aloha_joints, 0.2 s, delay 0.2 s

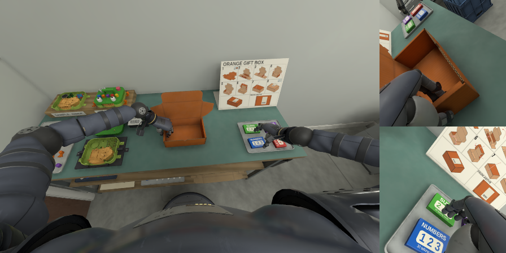R joints 7 89 -48 115 27 -28 63, 410 -422 70, 0 0 -100, 100 3 0, 86, tips 15 -2 124, 21 98 126, 4 99 125, -12 100 122, -27 95 107. L joints 65 35 -92 83 99 -49 -58, 500 89 41, 2 6 -100, 8 99 7, 4, tips 17 -33 124, 24 -53 125, 6 -52 124, -10 -44 56, -22 -41 50. Torso joints 770. Base. Head -6 56. Camera 121 -8 669, 56 -6 -83, -10 -99 0
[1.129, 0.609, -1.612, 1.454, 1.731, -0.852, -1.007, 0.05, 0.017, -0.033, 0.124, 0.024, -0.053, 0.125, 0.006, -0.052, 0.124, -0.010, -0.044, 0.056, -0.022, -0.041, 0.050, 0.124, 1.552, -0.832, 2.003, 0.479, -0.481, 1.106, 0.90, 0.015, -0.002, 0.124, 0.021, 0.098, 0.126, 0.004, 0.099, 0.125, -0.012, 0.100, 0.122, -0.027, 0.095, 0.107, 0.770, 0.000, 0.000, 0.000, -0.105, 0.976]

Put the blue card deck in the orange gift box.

[1.130, 0.609, -1.612, 1.454, 1.731, -0.852, -1.006, 0.00, 0.018, -0.050, 0.119, 0.022, -0.046, 0.123, 0.005, -0.045, 0.120, -0.010, -0.044, 0.056, -0.022, -0.041, 0.050, 0.112, 1.516, -0.840, 1.964, 0.445, -0.467, 1.110, 0.74, 0.015, 0.007, 0.124, 0.021, 0.093, 0.126, 0.004, 0.093, 0.125, -0.012, 0.090, 0.122, -0.027, 0.091, 0.109, 0.770, 0.000, 0.000, 0.000, -0.105, 0.976]
